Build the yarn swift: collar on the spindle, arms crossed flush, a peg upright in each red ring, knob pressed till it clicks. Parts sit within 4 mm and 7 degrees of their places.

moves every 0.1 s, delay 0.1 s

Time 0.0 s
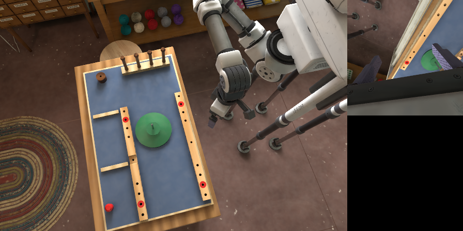C571 R540697317501600496443497418110e524646409

hold
B498497500
B492489500
B486479500
B481471500
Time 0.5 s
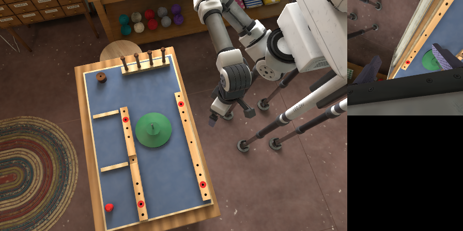C571 R541697320501600496443498418110e525646410

B479469500
B481473500
B487481500
hold
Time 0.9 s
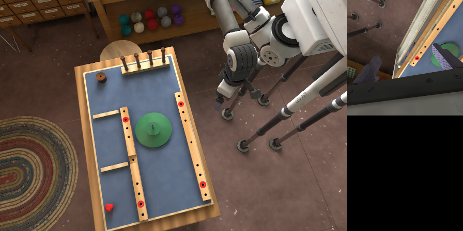C571 R547696334501600496443497418110e530646424

hold
hold
hold
hold
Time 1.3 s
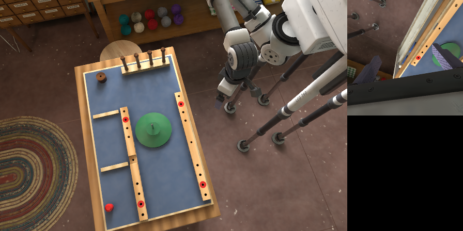C571 R547697334501600496443497418110e531646426

hold
hold
R489502503498503500500e495517506
R477504507496506499500e493532514
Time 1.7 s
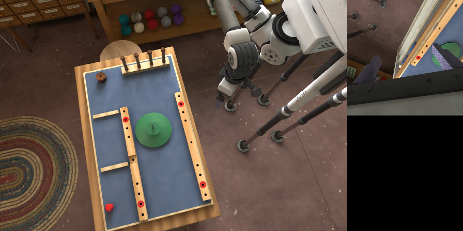C571 R547697335501600496443497418110e531646426

R463508510493509498500e499539524
R455511513491511497460
R451514515490513497460
R449515517490515497460
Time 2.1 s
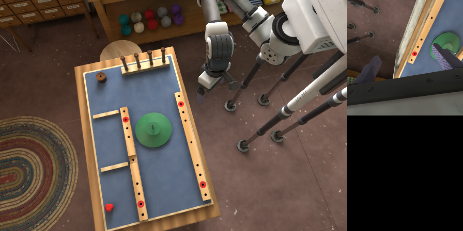C571 R531700339503599485432491427110e530661435

R448515518489516498500
R447514519489516498500
R448512520489515497466
R448511520489515497500
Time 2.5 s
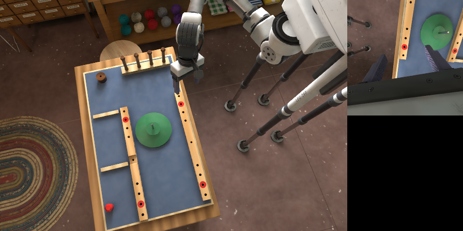C571 R509706347503595469418485446074e537675446

R447510521489516498500
R447509521489516498500
R447508522489515497500
R447508522489515497500
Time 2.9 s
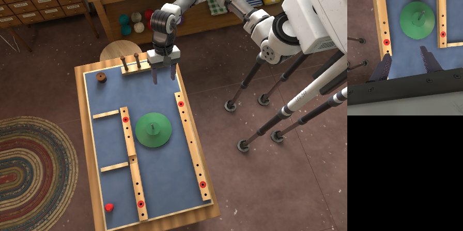C571 R488710355498589454407482468062e541686450

R447509522489515498500
R448509522489515498500
R448509523490515498500
R448510523490515497500
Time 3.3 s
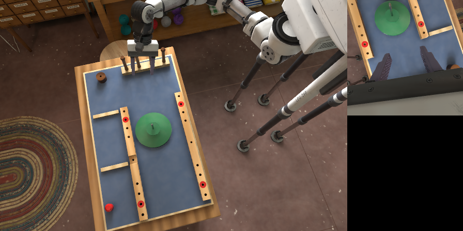C571 R466714365491581442402483491062e541695450

R448512522490514497500
R448514522490514498500
R449517522490514498500
R450519522490515498500
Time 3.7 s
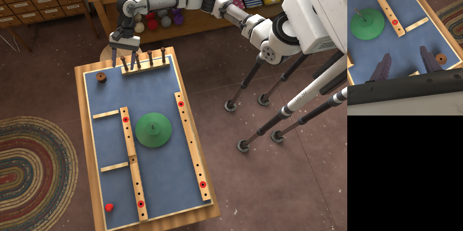C571 R442721376481571433402488516062e536702444

R453524521490515498500
R456529520490514498500
R463533517490513498500
R471534513491512498500
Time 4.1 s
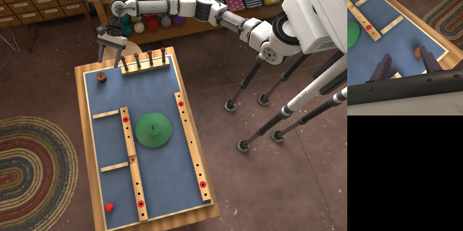C571 R424733385470562428407496536062e531708437

R482528507494509499500
R490520503496506499500
R496509501
hold
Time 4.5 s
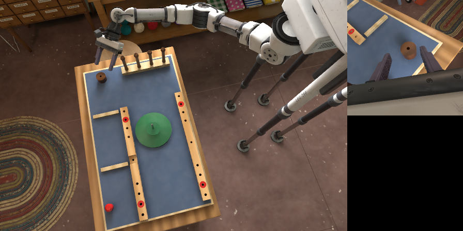C571 R419742387464558427410500544062e531713435

R500499500
hold
R499501499
R497506496
R495512491
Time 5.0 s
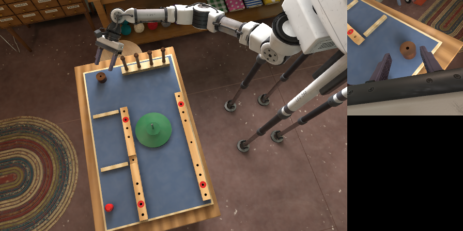C571 R419742387464558427410500544062e531714434

R492519487500500501500
R491522485
R491522486
R492518488
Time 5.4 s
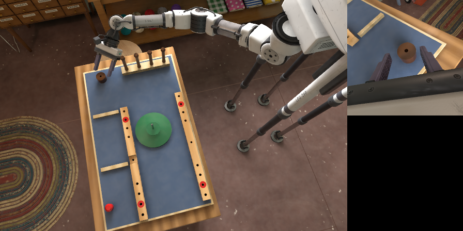C571 R416749382464558427410500544062e528716430

R494513491500499500500
R496508494
R498504498
hold
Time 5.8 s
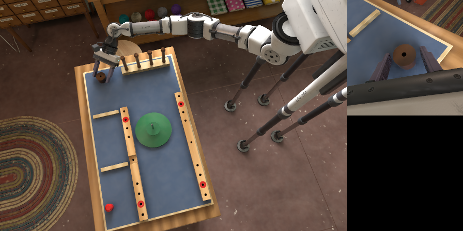C571 R413754378464557426410500543062e525717425

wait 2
R500500500500500500460
R500500500500500500460
R500500500500500500460
hold
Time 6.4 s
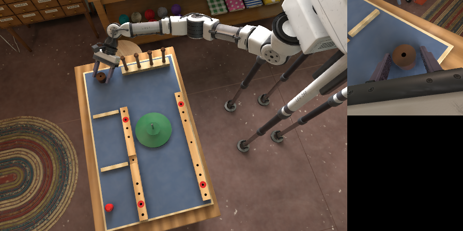C571 R413755378464557426410499544056e525717425

R500500500500500500460
R500500500500500500490
R500494500500500500490
R499485499500500500490
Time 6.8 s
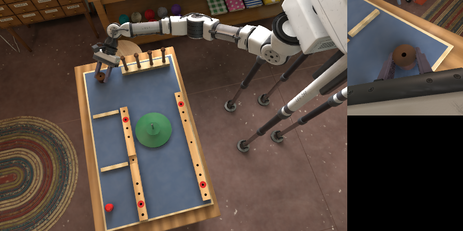C571 R413755378464558426410499544040e525717425

R497473493
R495463484
R497460473
R503464464
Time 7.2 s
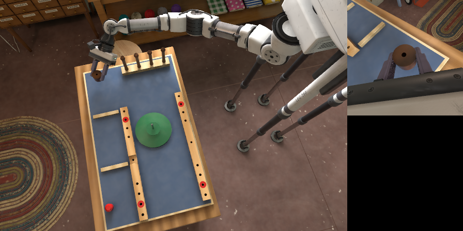C571 R412743374464558427410499544040e524713425

R512473459
R522481458
R531487459
R538491462499500501500
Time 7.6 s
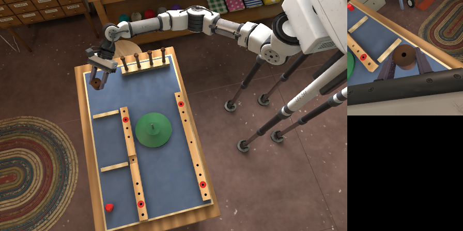C571 R418732357464558427410499544040e524710428

R541495465
R543497467
R545498468
R546499470
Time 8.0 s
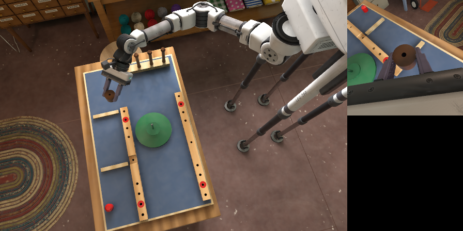C571 R435730343463557427410499544040e530712435

R546500472
R546500472
R547500471
R546501471
